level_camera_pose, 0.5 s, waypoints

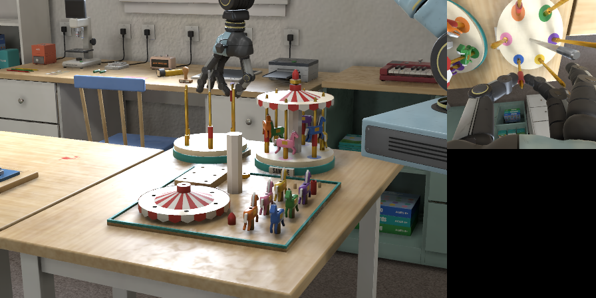R 21 385 2113, -6 100 4, -85 -7 51, 9, tips 0 -18 175, 30 95 176, 0 14 177, -30 96 176. Base. Camera 575, 0 26 97, 100 1 0
R505596778494600504415493551009t500500500i500500500m500500500r500500500 B500500500

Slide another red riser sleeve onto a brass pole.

R505614778494600504415493551000t500510496m500487495
